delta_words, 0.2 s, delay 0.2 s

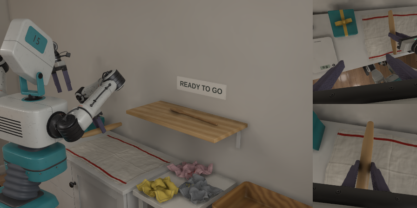R -322 676 1754, 29 91 31, 71 2 -71, 33. L -551 470 1887, 24 96 -12, 66 -25 -71, 128. Base. Camera 839, 0 29 96, 100 1 0

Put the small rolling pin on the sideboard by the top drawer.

R left 9 down 70 away 7 ccw 3 close 10 L right 0 B500500500
